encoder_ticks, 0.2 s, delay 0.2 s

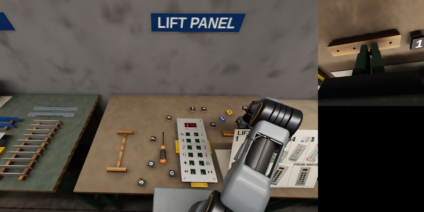R joints 34 56 76 0 47 -35, 524 -307 52, 1 0 -100, 2 -100 0, 8. Torso joints 579. Base. Camera 21 169 758, 70 3 -72, 4 -100 0
2431,2686,2911,2053,2587,1652,8,579,0,0,2048

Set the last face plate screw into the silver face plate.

2355,2611,2991,2052,2587,1382,0,579,0,0,2048
